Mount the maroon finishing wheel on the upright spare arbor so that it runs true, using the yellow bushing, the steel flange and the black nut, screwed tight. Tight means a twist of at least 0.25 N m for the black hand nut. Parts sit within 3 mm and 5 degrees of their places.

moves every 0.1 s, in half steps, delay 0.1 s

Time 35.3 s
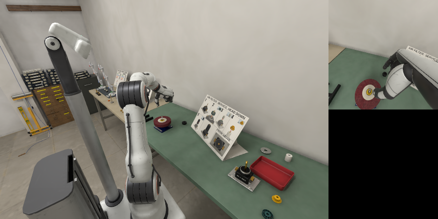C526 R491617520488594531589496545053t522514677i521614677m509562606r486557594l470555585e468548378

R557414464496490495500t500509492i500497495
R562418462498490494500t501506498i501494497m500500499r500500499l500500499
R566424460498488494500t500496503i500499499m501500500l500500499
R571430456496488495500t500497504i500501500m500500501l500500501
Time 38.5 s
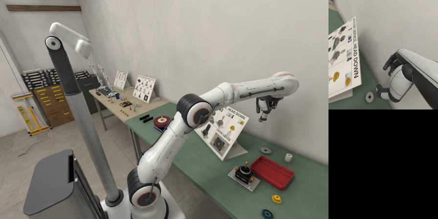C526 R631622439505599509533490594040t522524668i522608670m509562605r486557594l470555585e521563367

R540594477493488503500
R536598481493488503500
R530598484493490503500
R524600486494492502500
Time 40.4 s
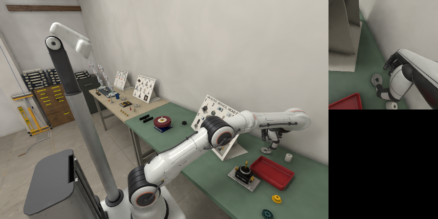C526 R644667432500600500520500598040t522524668i522608670m509562605r486557594l470555585e543590370

R499538498
R500550500
R500544500500500500500
R499534498
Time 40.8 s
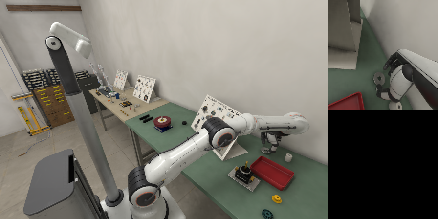C526 R644674432500600500520500598040t522524668i522608670m509562605r486557594l470555585e544592370

R499518498
R497506499
R497504499
hold
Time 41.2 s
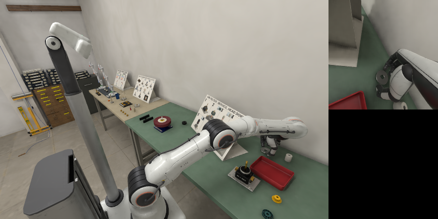C526 R645679431500600500520500598040t522524668i522608670m509562605r486557594l470555585e545593371

Ri499501500
R497506499t500502497i500498495
R497516499t501505491i501495491
R497522499t501505491i501495491
R496518502t501505491i501496492
Rt501505494i499501501
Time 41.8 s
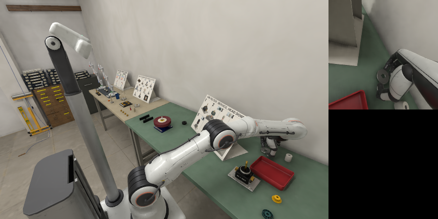C526 R645681431500600499520501598033t522529659i522604660m509562605r486557594l470555585e545594371

Rt500504501i500496500m500500499r500500499l500500499
R497502499t500512501i501488499m500500496r500500496l500500497
Rt501520499i503480494m500499495l501500496
Rt502523495i504478493m500500495r500500496l501501496
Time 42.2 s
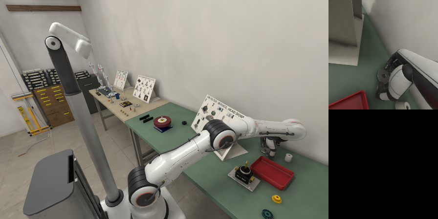C526 R644681431500600500520500598030t523531659i523602660m509562603r486557591l470555583e545594371

Rt502523492i504478490m500500495r500500496l501501496
Rm500500496r500500496l501501496
Ri503479491m500500496r500501496l500501497
Rt501522493m500500496r500501496l500501497
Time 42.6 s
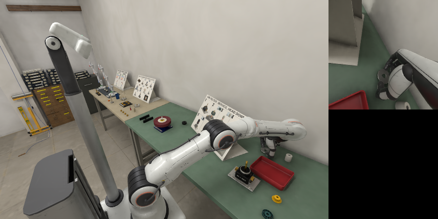C526 R644682431500600499520501598028t523532658i523601659m509561597r486557586l470557578e545594371

R497502499m500500496r499501496l500501497
R497498499m500500496r499501496l500501497
R497490499
R497478499m500501497r500502498l500501498
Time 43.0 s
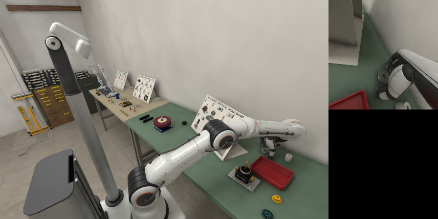C526 R644682431500600499520501598028t522532658i523601659m509562592r486558582l469558574e545594371

R499468498
R499466498m500502498r500502499
R498472501
R498480501r499502499
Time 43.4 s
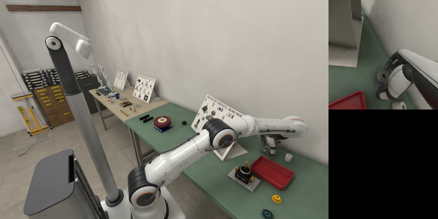C526 R644677431500600499520501598029t522532658i523601659m509563589r486560580l469559573e545592370

hold
hold
R497496499
hold
hold
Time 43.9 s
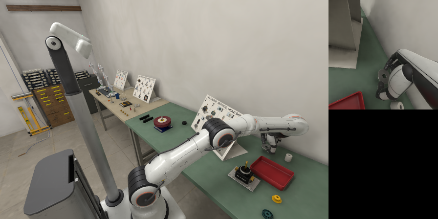C526 R644675431500600499520501598029t522532658i523601659m509564589r485561580l469559573e544592370

R494476502
R489450505
R480418508500498500500
R475400512
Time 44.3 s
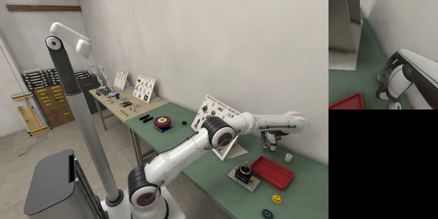C526 R643668432500600500520500598029t522532658i523601659m509564589r485561580l469559573e542587370

R472392516498496501500
R469392519498492501500
R463394521500490500500
R460398523501490502500
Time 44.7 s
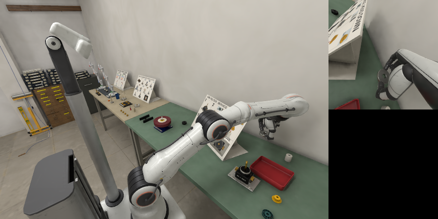C526 R637645436501600499516501599029t522532658i523601659m509564589r485561580l469559573e537581371

R452400526499492503500
R447404530498492501500t503522492
R443410534500490500500
R437416536501490502500
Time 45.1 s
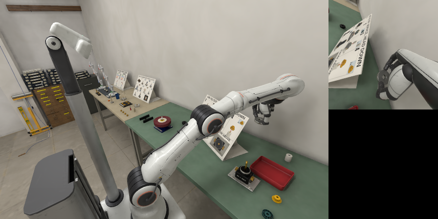C526 R629626441501600499510501599028t522533659i523600659m509564589r485561580l469559573e533576373

R430424541501490502500
R422432547499490503500
R416446549499492503500
R413456552500492500500
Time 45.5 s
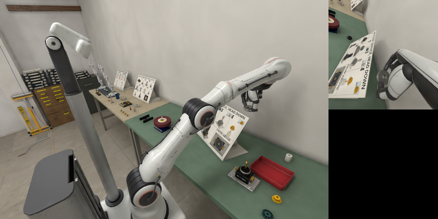C526 R614609451501600499502501600028t523532659i523600658m509564589r485561580l469559573e526570376

R408466555500490500500
R408478555500490500500
R408490555501492502500
R405498554501492502500
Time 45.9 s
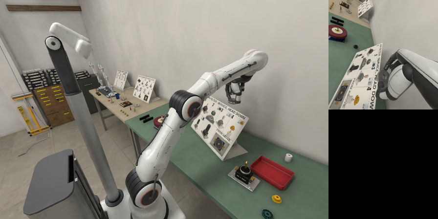C526 R592602464501600499495501600028t523532659i523600658m509564589r485561580l469559573e511559378

R405506554501490502500
R405512554503490501500
R409518552502492499500
R408522550500492500500
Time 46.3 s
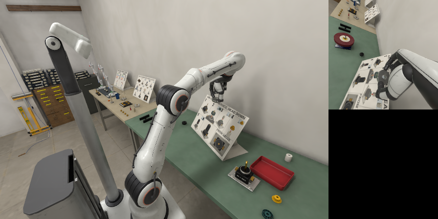C526 R573604475501600499489501599028t523532659i523600658m509564589r485561580l469559573e502555378

R410526549501492502500
R410530549503490501500
R410532549502490499500
R411536547502492499500
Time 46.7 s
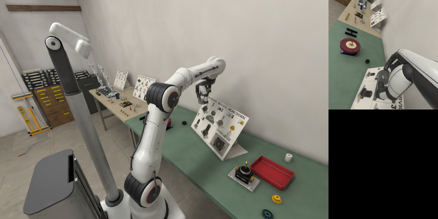C526 R551612488501600499481502598028t523532659i523600658m509564589r485561580l469559573e493552379

R413538546503492501500
R414540543503490501500
R414542543503490501500
R414542543501492502500
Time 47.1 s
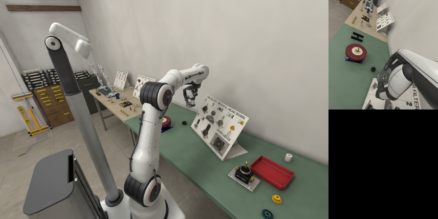C526 R534620498501600498476502597028t523532659i523600658m509564589r485561580l469559573e489551381

R416542543500492500500
R414546543502492499500
R414546543503492501500
R415546541503492501500
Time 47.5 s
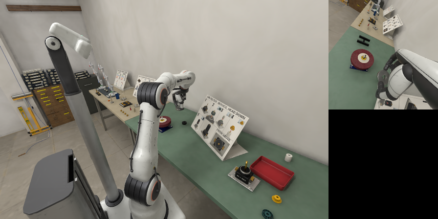C526 R512632509502600498469503595028t523533659i523600658m509564589r485561580l469559573e484553387

R415548541503494501500
R415548541503496501500
R417548540503496501500
R420546537
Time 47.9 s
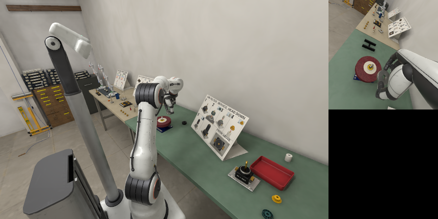C526 R495642518501600498465503594028t523533659i523600658m509564589r485561580l469559573e481555392

R440536527
R461526516
R483512507
R496502502
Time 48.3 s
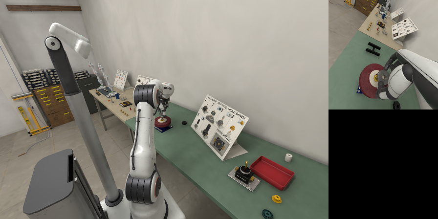C526 R481651524501600498464502593028t523533659i523600658m509564589r485561580l469559573e478558398

hold
hold
hold
R499498498
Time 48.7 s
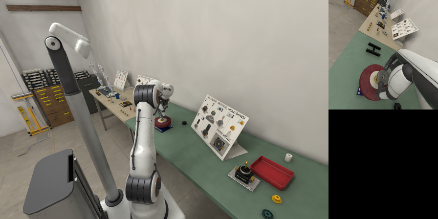C526 R481652525501600499464502593028t523533659i523600658m509564589r485561580l469559573e478558398

hold
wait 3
Rt502522491i503482493
R500496496
R502494495
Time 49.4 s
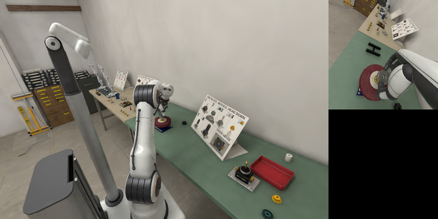C526 R481652525501600499464501593028t523533659i523600659m509564589r485561580l469559573e478558398

hold
hold
hold
R497496499497502497500
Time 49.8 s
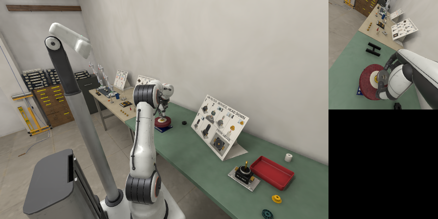C526 R481652524501600499464501593028t523533658i523600659m509564589r485561580l469559573e478558398

R497496499491506495500
R496494500487510490500
R494492500487512488500
R494490500489510489500
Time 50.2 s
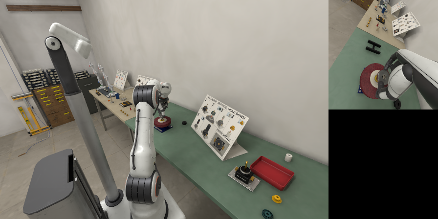C526 R481651524507599490471511595028t523533658i523600659m509564589r485561580l469559573e476559400

R497492499493508492500
R499496498496504495500
R499496498
hold
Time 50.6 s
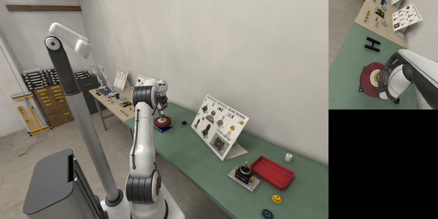C526 R481651524510599486475516595028t523533658i523600659m509564589r485561580l469559573e475560402

hold
hold
R497510499
R497524499
R497532499
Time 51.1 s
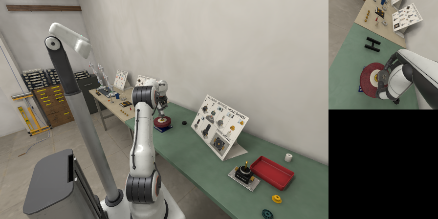C526 R480653525510599486475516595028t523533658i523600659m509564589r485561580l469559573e475561403

R499528498502502499500
R500522496
R500512496
hold
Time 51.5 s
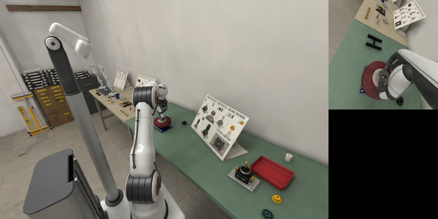C526 R480659525510599486475516596028t523533658i523600659m509564589r485561580l469559573e475561403

hold
R499496498
hold
R499498498
R499502498
R499506498
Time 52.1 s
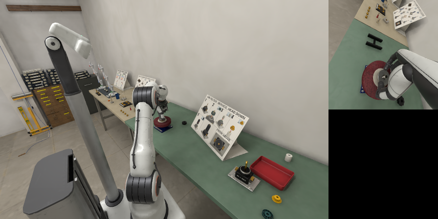C526 R480659525510599486475516596028t523533658i523600659m509564589r485561580l469559573e475561403

R499506498501500497500
R499506498
hold
R499498498
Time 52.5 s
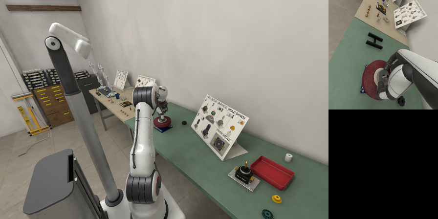C526 R480662525511598487476516596028t523533658i523600659m509564589r485561580l469559573e474562404

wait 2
Rt501512496i501491497
R499494498t501500500i500499500
R499488498t499499502i499501502
R499480498t497499502i499502504
R500468496t498497505i499502505
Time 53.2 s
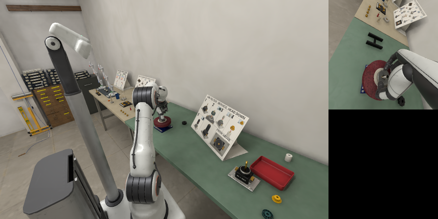C526 R480660525511599487476516596029t523532659i523601660m509564589r485561580l469559573e474561403

R500460496t497497505i499503504m500499505r500498503l501498503
R499456498t500497503i499503502m500499508r500496505l501497504
R499458498t501499500i500503501m500499508r500497509l501498507
R499472498t501498500m500500509r500500506
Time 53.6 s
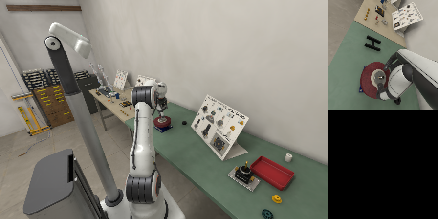C526 R480653525511599487476515596034t520529664i522604665m509563593r486559583l469557575e474560402

Rt501499500m500500508r500500504l500499503
Rm500499507r500500503l500500502
Rr500500503l500500502
Rt500499500r500500503l501500502
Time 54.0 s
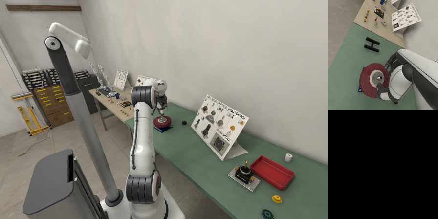C526 R480650525511599487476516596035t522527664i522606665m509562604r486558589l469556580e474560401

Rt501495503i499506505r500499502
Rt502485510i498519512l501499501
Rt502472512i499528512r500499501l501499502
Rt494469508i501530506r500500501
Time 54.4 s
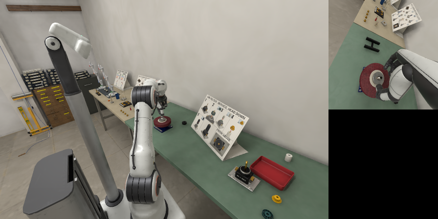C526 R480650525511598487476516596046t523521668i521614672m509561605r486557592l470556583e474560401

Rt497476502i502518501l500500501
Rt500486499i501512498l500501501
Rt502493498
Rt501497499
